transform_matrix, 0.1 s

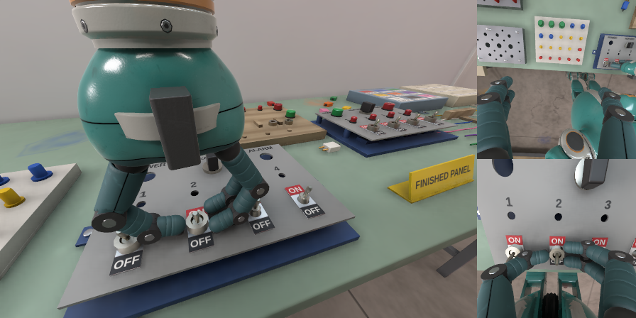R 305 -21 37, 1 0 -100, 7 -100 0, 19, tips 0 -19 129, 12 17 131, -12 17 131. L 306 315 391, 0 0 -100, 0 -100 0, 126, tips 0 75 145, 12 -74 147, -12 -74 147. Base. Head -18 33. Camera 193 -27 183, 80 -26 -55, -30 -95 0
right matrix: 0.998 0.067 0.008 0.305 0.067 -0.998 -0.002 -0.021 0.008 0.003 -1.000 0.037; gripper: 0.019; thumb: 0.000 -0.019 0.129; index: 0.012 0.017 0.131; middle: -0.012 0.017 0.131
left matrix: 1.000 -0.001 0.003 0.306 -0.001 -1.000 0.002 0.315 0.003 -0.002 -1.000 0.391; gripper: 0.126; thumb: 0.000 0.075 0.145; index: 0.012 -0.074 0.147; middle: -0.012 -0.074 0.147
base: 0.000 0.000 0.000
head: -0.309 0.577

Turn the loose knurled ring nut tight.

right matrix: 0.998 0.063 0.009 0.305 0.063 -0.998 -0.002 -0.021 0.008 0.003 -1.000 0.037; gripper: 0.015; thumb: 0.000 -0.016 0.129; index: 0.012 0.014 0.131; middle: -0.012 0.014 0.131
left matrix: 1.000 -0.001 0.004 0.306 -0.001 -1.000 0.001 0.315 0.004 -0.001 -1.000 0.391
head: -0.309 0.574
